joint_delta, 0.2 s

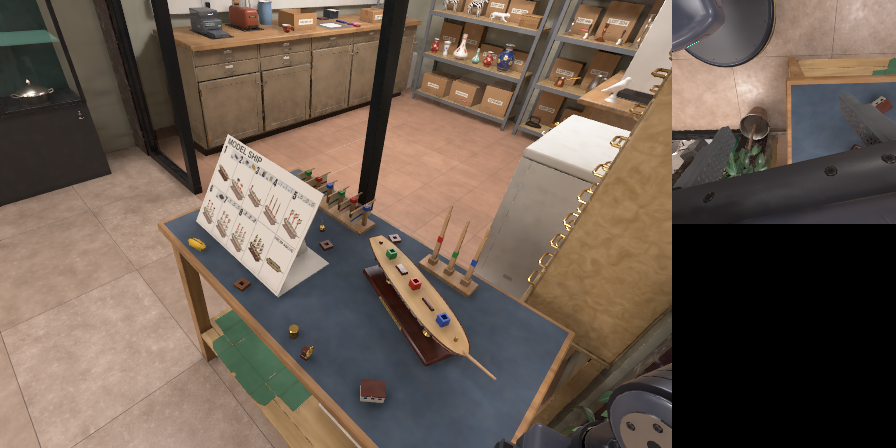R joints -49 9 91 0 80 49, 293 269 1059, 0 0 -100, 0 100 0, 110. Torso joints 452. Base. Camera 89 437 1506, 71 34 -62, 49 -87 8

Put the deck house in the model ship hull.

R500500501500500500500
